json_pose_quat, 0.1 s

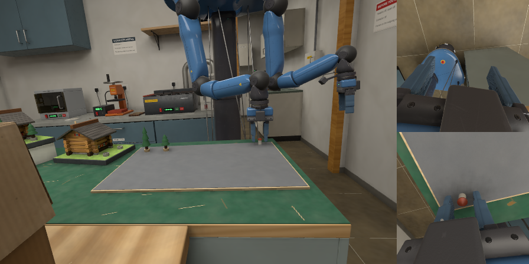R 395 2 33, 0 0 -100, -30 -95 0, 36. L 352 406 110, 7 5 -100, 88 -47 4, 94. Base. Camera 1175 -316 271, -97 9 -23, 11 99 -7
{"right": {"position": [0.395, 0.002, 0.033], "rotation": [0.001, 0.988, -0.152, 0.001], "gripper": 0.036}, "left": {"position": [0.352, 0.406, 0.110], "rotation": [0.003, -0.856, -0.515, -0.043], "gripper": 0.094}, "base": [0.000, 0.000, 0.000]}

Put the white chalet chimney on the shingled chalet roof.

{"right": {"position": [0.395, 0.003, 0.028], "rotation": [0.000, 0.988, -0.152, 0.002], "gripper": 0.022}}
